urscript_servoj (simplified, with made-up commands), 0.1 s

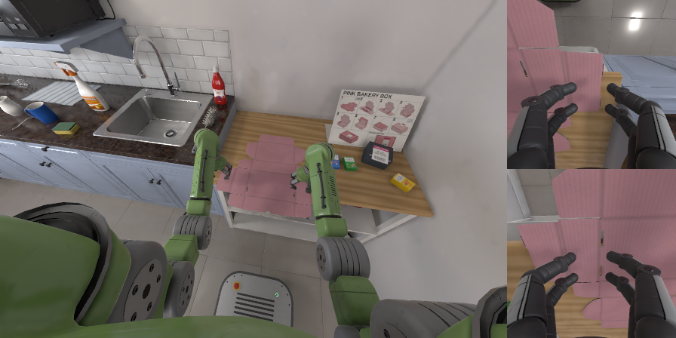R joints -7 -11 76 38 38 -116 -44, 556 -138 867, 14 1 -99, 0 100 1, 44, tips 18 -30 147, 18 30 147, -18 30 147, -18 -30 147. L joints 7 2 41 72 52 -137 -46, 554 255 868, 14 0 -99, 1 100 0, 44, tips 18 30 147, 18 -30 146, -18 -30 146, -18 30 147. Torso joints 701. Base. Camera 108 13 1539, 59 10 -80, 17 -99 0
right: servoj([-0.1283, -0.1945, 1.3308, 0.6618, 0.6701, -2.0269, -0.7700])
right: rq_move(165)
right: set_thumb([0.018, -0.030, 0.147])
right: set_index([0.018, 0.030, 0.147])
right: set_middle([-0.018, 0.030, 0.147])
right: set_ring([-0.018, -0.030, 0.147])
left: servoj([0.1303, 0.0409, 0.7189, 1.2484, 0.9153, -2.3835, -0.8052])
left: rq_move(166)
left: set_thumb([0.018, 0.030, 0.147])
left: set_index([0.018, -0.030, 0.146])
left: set_middle([-0.018, -0.030, 0.146])
left: set_ring([-0.018, 0.030, 0.147])
set_torso([0.701])
set_base([0.000, 0.000, 0.0000])

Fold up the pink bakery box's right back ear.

right: servoj([0.0247, -0.0896, 1.2167, 0.6414, 0.8385, -1.8958, -1.0136])
right: set_ring([-0.018, -0.030, 0.146])
left: servoj([0.0571, 0.0592, 0.6969, 1.2410, 0.9291, -2.3995, -0.9501])
left: rq_move(133)
left: set_thumb([0.018, 0.041, 0.147])
left: set_index([0.018, -0.041, 0.146])
left: set_middle([-0.018, -0.040, 0.146])
left: set_ring([-0.018, 0.041, 0.147])
set_base([0.000, 0.000, 0.0002])
